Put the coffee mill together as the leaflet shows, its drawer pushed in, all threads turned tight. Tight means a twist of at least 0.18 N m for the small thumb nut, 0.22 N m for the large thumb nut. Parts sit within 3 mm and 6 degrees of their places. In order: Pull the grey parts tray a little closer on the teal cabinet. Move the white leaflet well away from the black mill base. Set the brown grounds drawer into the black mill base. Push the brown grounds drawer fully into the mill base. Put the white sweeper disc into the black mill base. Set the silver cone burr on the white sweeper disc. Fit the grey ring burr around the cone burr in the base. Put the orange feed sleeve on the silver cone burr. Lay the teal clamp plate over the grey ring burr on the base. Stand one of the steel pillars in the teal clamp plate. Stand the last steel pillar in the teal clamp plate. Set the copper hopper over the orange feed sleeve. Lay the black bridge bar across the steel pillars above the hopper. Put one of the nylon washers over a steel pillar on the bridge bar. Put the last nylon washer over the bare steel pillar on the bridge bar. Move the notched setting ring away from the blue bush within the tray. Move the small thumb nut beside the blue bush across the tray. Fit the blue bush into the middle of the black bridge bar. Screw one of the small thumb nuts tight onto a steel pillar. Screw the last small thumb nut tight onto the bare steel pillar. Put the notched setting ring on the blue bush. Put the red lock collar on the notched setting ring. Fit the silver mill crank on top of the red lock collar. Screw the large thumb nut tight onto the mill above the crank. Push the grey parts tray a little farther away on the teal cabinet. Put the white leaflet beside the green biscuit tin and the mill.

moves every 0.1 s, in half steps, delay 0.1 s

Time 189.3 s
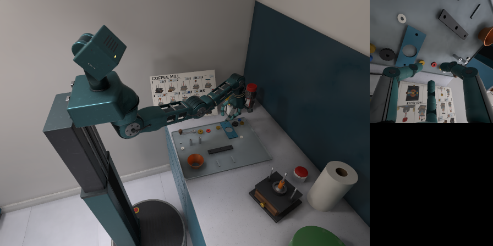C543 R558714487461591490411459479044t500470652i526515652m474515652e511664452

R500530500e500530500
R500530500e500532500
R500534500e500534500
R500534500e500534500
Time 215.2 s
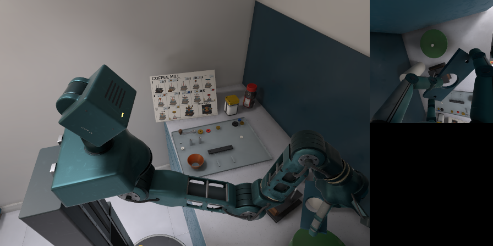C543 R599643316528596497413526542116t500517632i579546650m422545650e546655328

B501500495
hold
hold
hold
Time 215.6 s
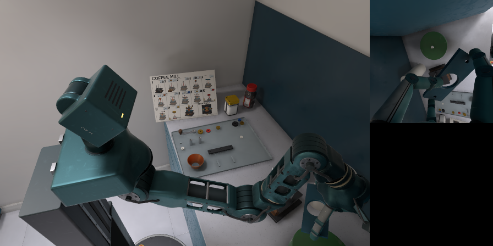C543 R599643314528596497414526544116t500517632i579546650m422545650e546655326

hold
R506504504506510498500
R516510510510520494500
R522516516514526492500
R524518518516530490500
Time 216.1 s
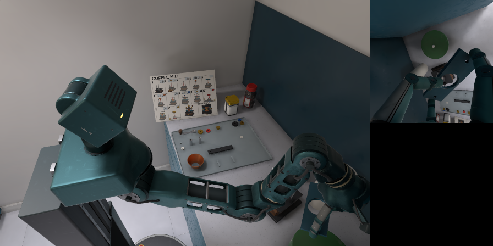C543 R601644315530595499418526551116t500517632i579546650m422545650e546656328

R524518516516532490500
R524516516516532490500
R524516516516532490500
R526518516516530490500
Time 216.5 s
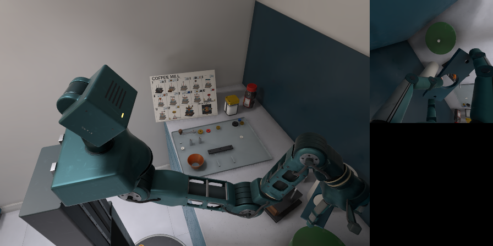C543 R607648318537593502435525571116t500517632i579546650m422545650e546659332

R526518518516530490500
R526518518516532490500
R524518516516532490500
R524518516516532490500
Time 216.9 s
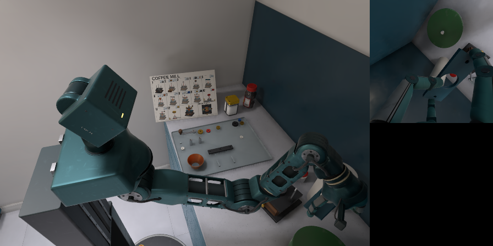C543 R613652322545589503456519587116t500517632i579546650m422545650e546662336

R524518518516530490500
R524518520516530490500
R524518518516532490500
R524518518518532490500
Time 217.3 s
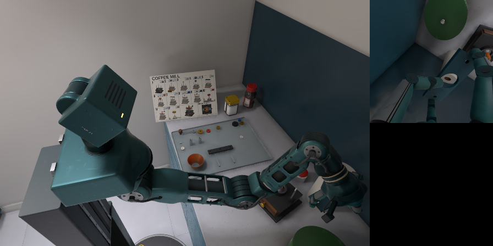C543 R618657326553585502479511597116t500517632i579546650m422545650e545663340

R524518518518530490500
R522516518516530490500
R522516518516532490500
R522518518518532490500
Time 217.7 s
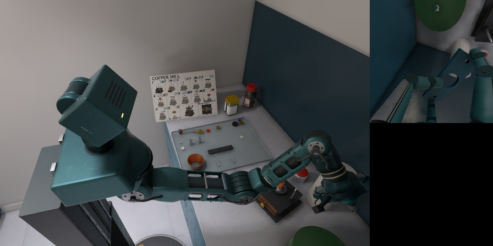C543 R624661329560580499503499600116t500517632i579546650m422545650e545662344

R520518518518530490500
R520516518516530490500
R520514518516532488500
R518516520518532488500
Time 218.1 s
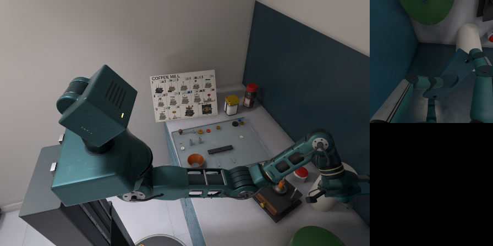C543 R629665333565576494526485595116t500517632i579546650m422545650e545660348

R516516520518530490500
R516514518516530490500
R514514518516530490500
R512516518518532490500
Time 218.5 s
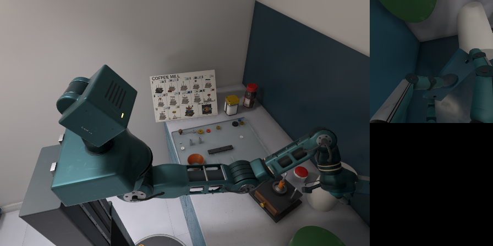C543 R633668337569571487546471584116t500517632i579546650m422545650e546656351

R510514518518532488500
R508514516518530488500
R506512518518530490500
R504512518518530490500
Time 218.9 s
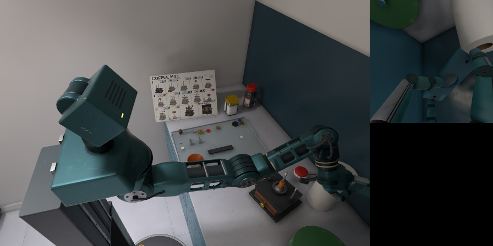C543 R636672341571568479561457567116t500517632i579546650m422545650e546652353

R502512518518530490500
R498512516518530488500
R496510518518530488500
R494512518518530490500
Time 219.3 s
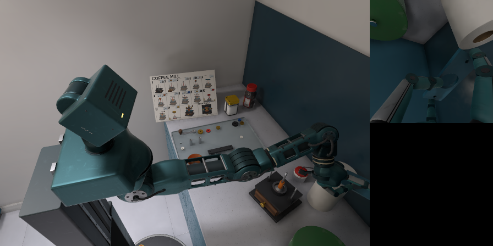C543 R636675344570565471570444545116t500517632i579546650m422545650e547647356

R492508518518530490500
R492510516518530490500
R490508516518530490500
R490506516518528490500
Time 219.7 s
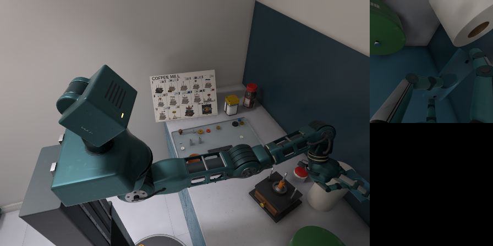C543 R635677348568564463573434520116t500517632i579546650m422545650e546645358

R492504510512518494500
hold
hold
hold
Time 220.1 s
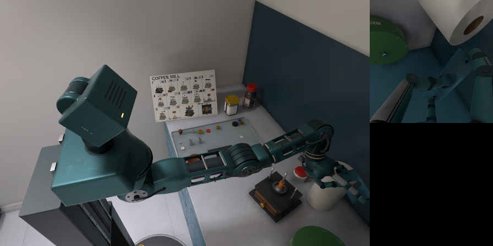C543 R633679350565564460571430504116t500517632i579546650m422545650e546645359

hold
hold
R500498500
hold
R500498500500500498500
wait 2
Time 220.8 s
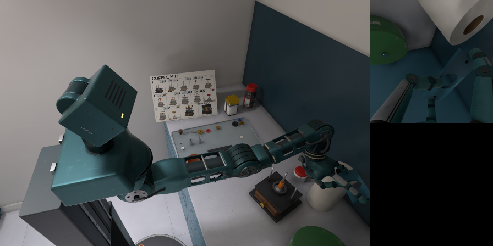C543 R633678350566564460571430504116t500517632i579546650m422545650e546645358

R494502508506514496500
R488506514514528492500
R486506518516532492500
R484506518518532492500
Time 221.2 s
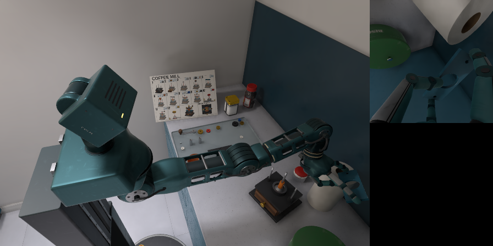C543 R632679352562564455568427490116t500517632i579546650m422545650e546645359

R484502518518532492500
R484504516518532492500
R484502516516532492500
R484504518516530494500
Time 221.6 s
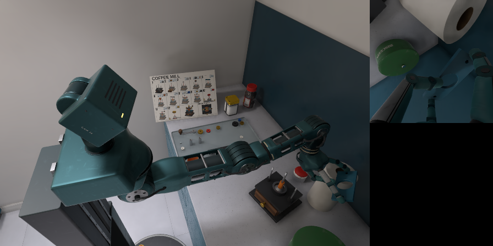C543 R628681355554567449558426465116t500517632i579546650m422545650e545645361

R484502520518530494500
R484502518518532494500
R484500518516532496500
R484500518516532496500
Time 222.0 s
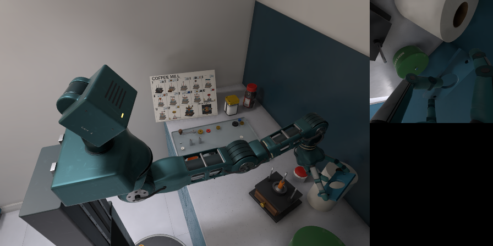C543 R624682359545571446543430443116t500517632i579546650m422545650e545645362

R484500518516532496500
R486502518516532494500
R486500518516532496500
R486502518516532496500
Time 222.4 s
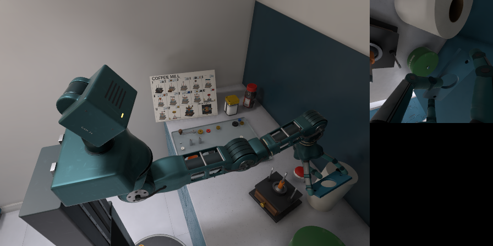C543 R621682364534577445524437426116t500517632i579546650m422545650e545644363

R486500518516532496500
R488500518516532496500
R488498518516534498500
R488498518516534498500
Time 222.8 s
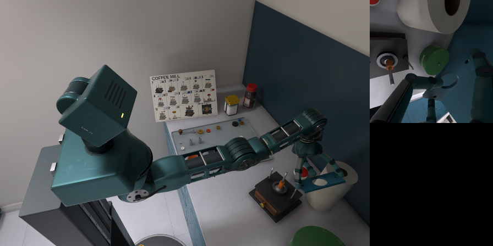C543 R618682368522583448503446416116t500517632i579546650m422545650e545643364

R490498518516532498500
R492500518514532498500
R492500516514532498500
R492498518516532498500
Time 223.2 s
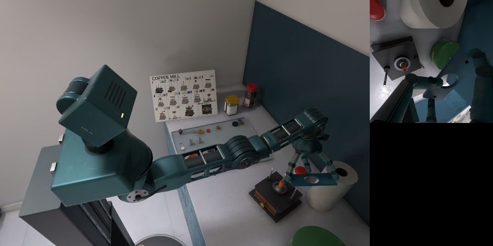C543 R615683372511588454480456412116t500517632i579546650m422545650e545641364

R492498516516534498500
R492498516516534498500
R492500516514532500500
R494500516514532500500
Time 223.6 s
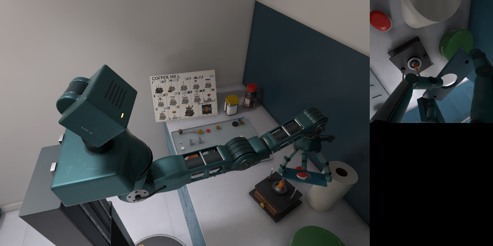C543 R613683376501593464457468416116t500517632i579546650m422545650e545643363

R494500516514534500500
R496500516516534500500
R496500514516532500500
R494500512514532500500
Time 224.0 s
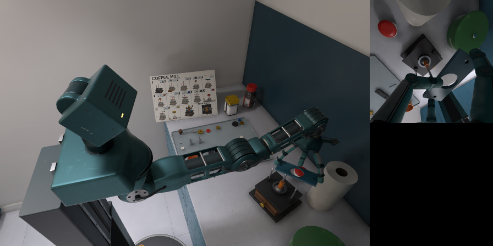C543 R612683380493597476437477426116t500517632i579546650m422545650e545644363

R496502512514534500500
R496502512514532500500
R496502510512526500500
R498502506508520500500
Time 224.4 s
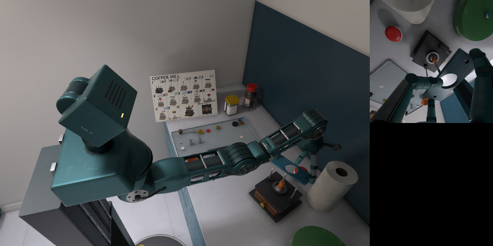C543 R611684383489599488420484442116t500517632i579546650m422545650e545648362

R498502502504510502500
R498500500502504502500
hold
hold
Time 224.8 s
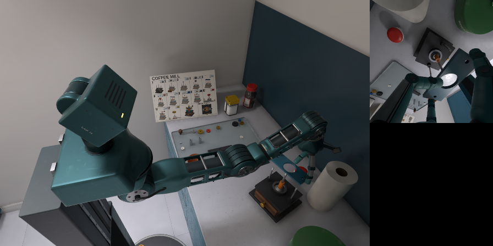C543 R611684384488599493416486447116t500517632i579546650m422545650e545650362

hold
R498518504
R496538504498498500500
R496550504
R500552502
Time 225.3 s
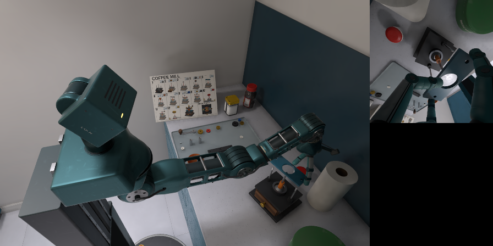C543 R611688384488599492417485447116t500517632i579546650m422545650e544653362

R500544500
R500534500
R498524500
R498520500
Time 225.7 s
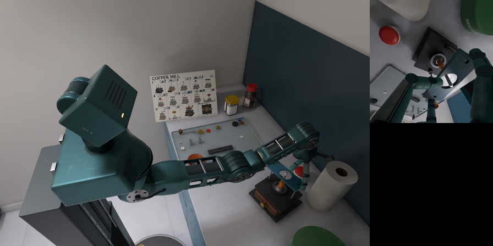C543 R611698384488599492417485447116t500517632i579546650m422545650e543659362

R500520500
R500526500
R498546500
R500560500
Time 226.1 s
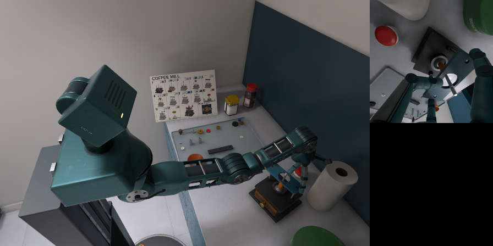C543 R611703384488599492417485447116t500517632i579546649m422545650e542662362

R498564500
R498560500
R500546500
R498530500
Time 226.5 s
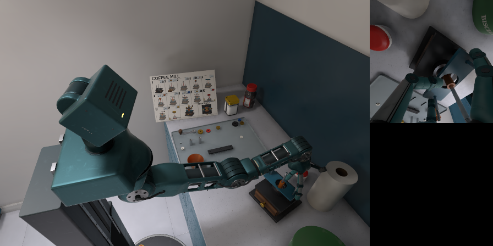C543 R611717384488599492417485447116t500517632i579546649m422545650e540667361

R498512500
hold
hold
R500500502500500500500t500497503i506503497m493504496
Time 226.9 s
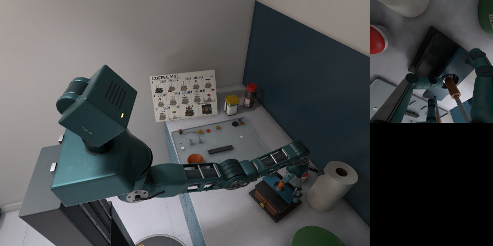C543 R611721384488599492417485446116t500517632i579546649m422545650e540669361

Ri510506493m488507492
Ri512507491m486508491
Ri508504494m492505494
Ri499500500m501499500
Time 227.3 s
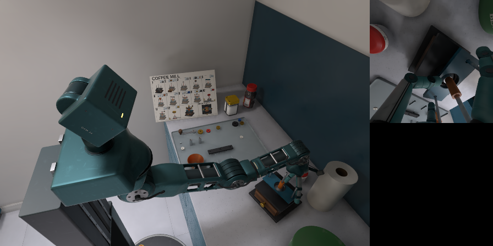C543 R611721384488599492417485446131t500515635i589551643m410552643e540668361

Ri496498503m505497503
R500500498i495497503m505497503
hold
hold
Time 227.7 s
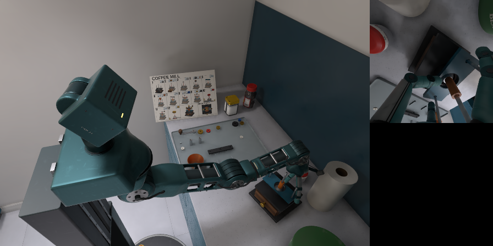C543 R611721384488599492417485446125t500515635i586550645m414549645e540668361

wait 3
R500500502t500500499
hold
R500500502
hold
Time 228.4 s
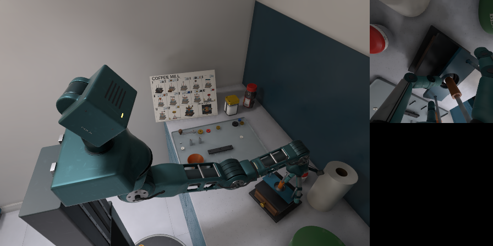C543 R611721385488599492417485446124t500515634i585549645m415549646e540668361

hold
R500474500
R500448500
R500428500
R498418500
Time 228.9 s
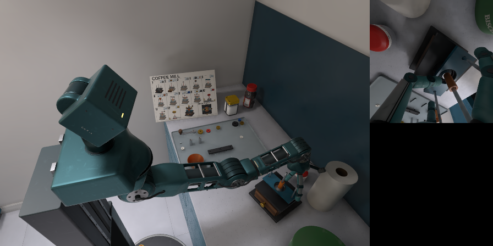C543 R611715385488599492417486446124t500515634i585549645m415549646e541667361

R500412500
R500418500
R500432498
R500450498
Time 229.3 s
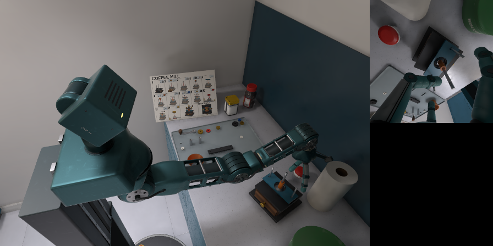C543 R611697385488599492417486446124t500515634i585549645m415549646e543658362

R500474500
hold
hold
hold
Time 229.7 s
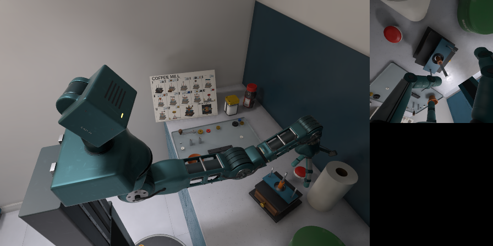C543 R611690385488599492417485446124t500515634i585549645m415549646e544654362

hold
hold
R500500498
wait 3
R492504528502488500500t500465519i483490508m517490507
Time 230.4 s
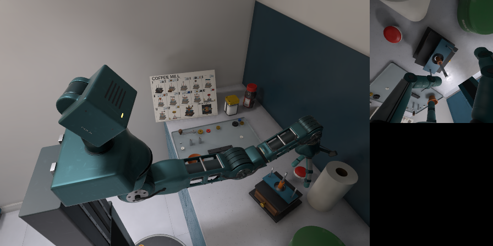C543 R611690384488599492417485446124t500515634i585549645m415549646e544654362

R483506558502476500500i478487508m521488507
R467512578502470498500i479488506m520488505
R451514587502468498500i486492501m514492501
R435518583502468500500i490494500m511494500
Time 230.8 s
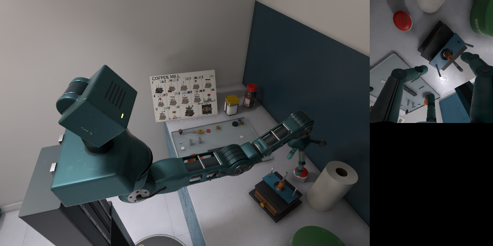C543 R606693397490599491428487432094t500481652i564537653m436537652e542656367

R427520575504470500500t500499500i490494500m511494500
R421524567504474500500i489494500m512493500
R417522561504476500500i489494500m511493500
R413522559504476500500i489494500m511494500
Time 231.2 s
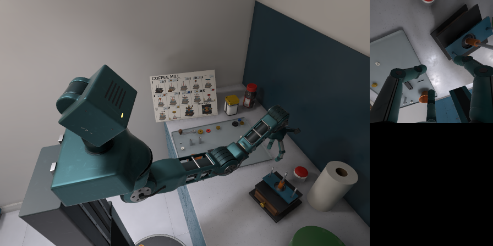C543 R590697413493599491444489418076t500480653i551530652m449529652e534668375

R411524557502476500500i489494500m511494500
R411526555502476500500i489494500m511494500
R411524553504478500500i490494500m510494500
R411524551504478500500i490494500m510494500
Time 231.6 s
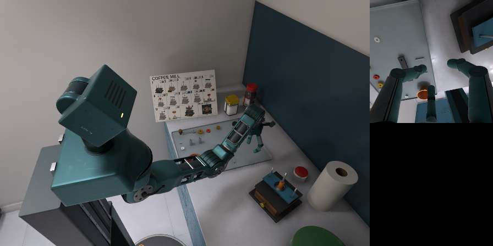C543 R570702426496600493460492409056t500479653i539522652m462522652e524681381

R411524551502478500500i490494500m510494500
R411526553502478500500i490494500m510494500
R411526553504478502500i490494500m510494500
R411526551504478502500i490494500m510494500
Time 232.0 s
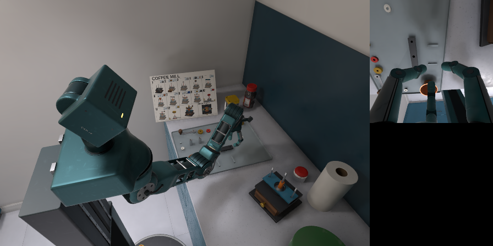C543 R551708437498600494475494403039t500479653i527516652m473515652e513689386

R411526549504478500500t500503499i497498499m503498499
R411526549504478500500t500511496i489494495m510494495
R411528549504480500500t500499500i497498500m503498500
R411530549504480500500t500502499i495497499m505497499
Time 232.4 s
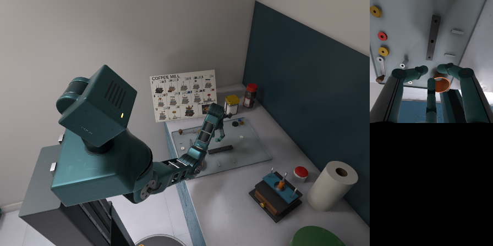C543 R531713449499600497492497400020t500486651i518510650m483510650e501695390

R411532549504478498500t500505497i490494496m510494496
R413538549504478498500t500497501i501500501m499501501
R419542545502480500500
R438542533502484500500m493504504
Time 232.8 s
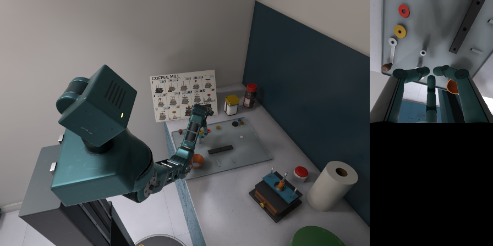C543 R512721460500600499508499400013t500485650i513508650m487507649e490699392

R460538523504490500500
R480524510502494500500
R494510502
hold
